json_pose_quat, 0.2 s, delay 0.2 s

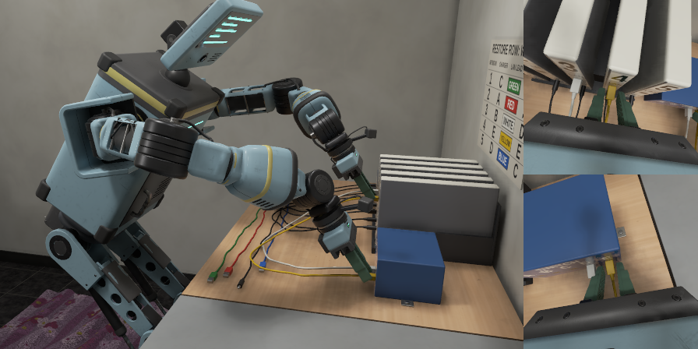R 679 -309 44, 57 1 -82, 1 -100 -1, 22. L 675 -31 127, 58 1 -82, 1 -100 0, 22. Base. Camera 684 -1249 509, -23 94 -27, 97 24 1
{"right": {"position": [0.679, -0.309, 0.044], "rotation": [0.006, -0.954, -0.006, -0.301], "gripper": 0.022}, "left": {"position": [0.675, -0.031, 0.127], "rotation": [0.003, -0.953, -0.006, -0.303], "gripper": 0.022}, "base": [0.000, 0.000, 0.000]}

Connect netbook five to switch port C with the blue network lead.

{"right": {"position": [0.645, -0.307, 0.067], "rotation": [0.000, -0.954, 0.011, -0.300]}, "left": {"position": [0.642, -0.017, 0.149], "rotation": [0.010, -0.953, -0.026, -0.302]}}
